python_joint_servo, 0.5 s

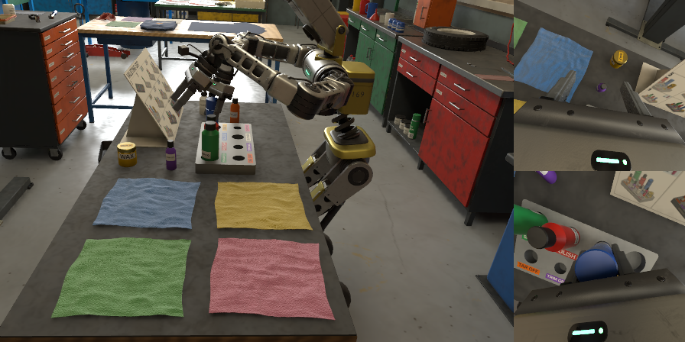R joints 101 -3 -91 77 -94 77 -132, 469 132 940, 28 19 -94, 56 -83 0, 44. L joints 103 62 -80 95 72 -82 42, 565 360 1061, 63 11 -77, 17 -99 0, 82. Torso joints 320. Base. Camera 422 1596 1474, -8 -89 -46, -100 6 6
right.servo_j([1.760, -0.051, -1.589, 1.349, -1.637, 1.348, -2.311])
right.gripper.move(0.044)
left.servo_j([1.805, 1.078, -1.392, 1.653, 1.248, -1.423, 0.729])
left.gripper.move(0.082)
torso.move(0.320)
base.move(0.000, 0.000, 0.000)

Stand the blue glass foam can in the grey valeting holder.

right.servo_j([1.752, -0.052, -1.596, 1.349, -1.644, 1.341, -2.308])
right.gripper.move(0.039)
